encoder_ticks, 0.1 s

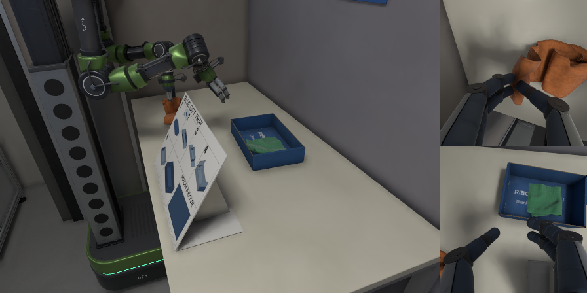R joints 15 -12 123 44 -99 66, 462 -224 201, 50 0 -87, 16 -98 9, 42, tips 0 -30 145, 12 29 147, -12 29 146. L joints -40 -15 114 11 -94 118, 307 79 105, 10 46 -88, -20 -86 -47, 0, tips 0 12 144, 12 -5 147, -12 -5 147. Torso joints 748. Base. Camera 156 -1223 625, 24 81 -53, 95 -30 -4
2214,1908,3449,2547,925,2801,42,0,-30,145,12,29,147,-12,29,146,1589,1881,3346,2168,976,3395,0,0,12,144,12,-5,147,-12,-5,147,748,0,0,2048

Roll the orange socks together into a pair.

2214,1908,3449,2547,925,2801,43,0,-31,146,12,29,147,-12,30,147,1545,1893,3328,2145,974,3407,0,0,-2,138,12,7,141,-12,7,141,748,0,0,2048
